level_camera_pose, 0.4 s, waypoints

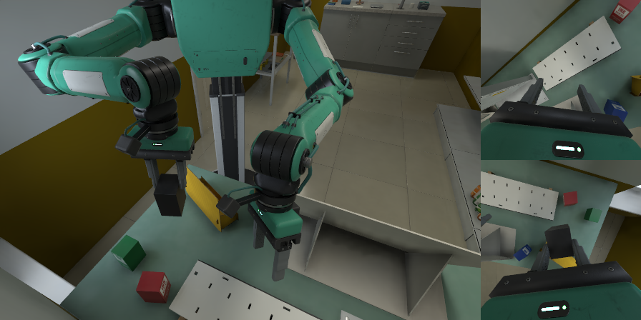R -154 366 341, -4 99 -12, -100 -4 3, 44. L 46 439 212, -6 94 -33, -36 29 89, 71. Base. Camera 672, -1 67 74, 100 1 0
R461592335496599488400496503044 L512610303494594467464529589071 B500500500

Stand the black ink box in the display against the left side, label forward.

R487597354488598486411495545034
